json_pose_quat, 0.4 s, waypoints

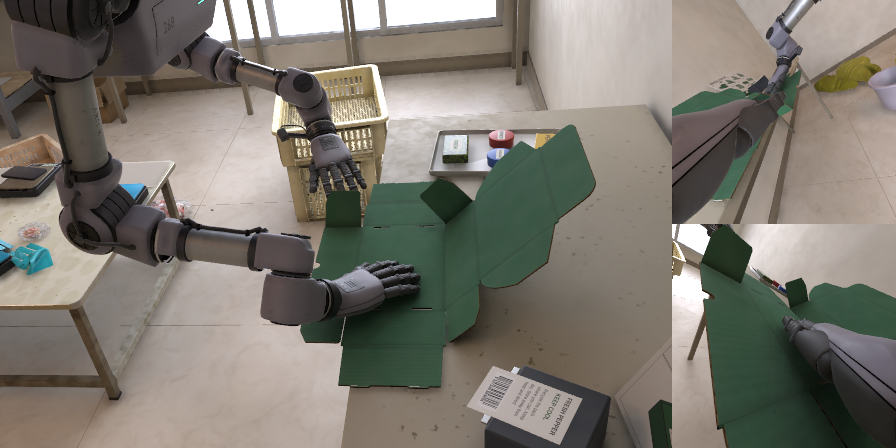R 335 -101 758, 14 29 -95, 58 75 32, 30, tips 56 104 75, 30 143 97, 5 153 102, -20 145 98, -44 122 85. L 203 201 799, 14 -28 -95, -43 84 -31, 27, tips 56 -104 74, 30 -141 100, 5 -152 104, -20 -144 98, -44 -120 88. Base. Camera 574 -929 1512, -26 80 -54, 96 23 -13
{"right": {"position": [0.335, -0.101, 0.758], "rotation": [0.023, 0.312, 0.936, 0.162], "gripper": 0.030, "thumb": [0.056, 0.104, 0.075], "index": [0.030, 0.143, 0.097], "middle": [0.005, 0.153, 0.102], "ring": [-0.020, 0.145, 0.098], "little": [-0.044, 0.122, 0.085]}, "left": {"position": [0.203, 0.201, 0.799], "rotation": [0.036, -0.232, 0.960, -0.154], "gripper": 0.027, "thumb": [0.056, -0.104, 0.074], "index": [0.030, -0.141, 0.100], "middle": [0.005, -0.152, 0.104], "ring": [-0.020, -0.144, 0.098], "little": [-0.044, -0.120, 0.088]}, "base": [0.000, 0.000, 0.000]}

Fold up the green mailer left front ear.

{"right": {"position": [0.327, -0.100, 0.742], "rotation": [-0.006, 0.308, 0.944, 0.116], "gripper": 0.015, "thumb": [0.057, 0.103, 0.075], "middle": [0.005, 0.134, 0.119], "ring": [-0.018, 0.128, 0.112]}, "left": {"position": [0.205, 0.146, 0.801], "rotation": [0.009, -0.192, 0.980, -0.045], "gripper": 0.029, "index": [0.030, -0.143, 0.097], "middle": [0.005, -0.156, 0.098], "ring": [-0.020, -0.145, 0.097], "little": [-0.045, -0.122, 0.085]}}
